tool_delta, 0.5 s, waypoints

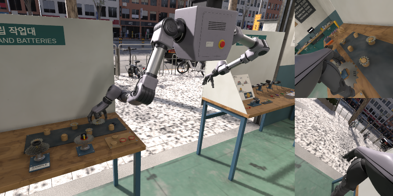R 578 419 1615, 0 100 0, -48 0 88, 96, tips 15 -12 123, 26 105 124, 5 106 125, -16 106 122, -40 102 103. L -306 532 1060, -1 100 0, 92 1 39, 81, tips 15 1 124, 25 -94 126, 5 -95 125, -12 -42 56, -28 -39 51. Base. Camera 666, 1 33 94, 100 -3 0

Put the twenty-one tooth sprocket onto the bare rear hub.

R500500500500500500500 L431426500500499450485t500490501i500506501m500505500r500500500l500500501
